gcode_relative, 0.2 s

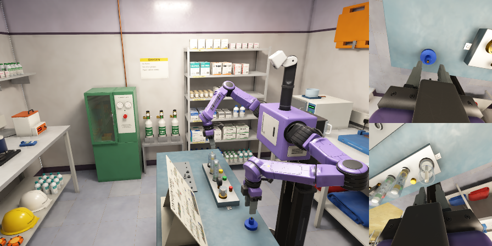R 427 -151 183, -23 6 -97, -24 -97 0, 27. L 363 365 102, 0 -1 -100, 3 -100 1, 42. Base. Camera 727 1163 792, -8 -95 -32, -100 9 -1

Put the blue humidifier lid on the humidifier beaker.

T1 G91 G1 X-1.5 Y-10.6 Z-0.8 A4.8 B12.5 C-14.5 S66.5
T2 G91 G1 X-3.7 Y2.3 Z-9.5
